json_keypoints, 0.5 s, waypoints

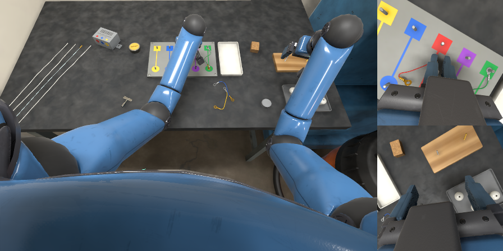R 629 -291 145, 51 -7 -86, -14 -99 0, 94. L 705 136 29, 41 23 -88, 48 -88 0, 13. Camera 88 10 642, 39 7 -92, 17 -98 0
{"right": {"points": [567.8, -282.8, 248.4, 636.5, -234.6, 145.4, 621.0, -347.6, 145.3]}, "left": {"points": [655.1, 108.2, 135.0, 712.5, 121.2, 29.2, 696.7, 149.8, 29.2]}}

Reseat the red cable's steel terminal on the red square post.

{"right": {"points": [568.0, -282.7, 248.3, 636.7, -234.5, 145.3, 621.2, -347.5, 145.2]}, "left": {"points": [662.3, 112.4, 152.1, 712.7, 121.3, 42.3, 696.9, 149.9, 42.2]}}
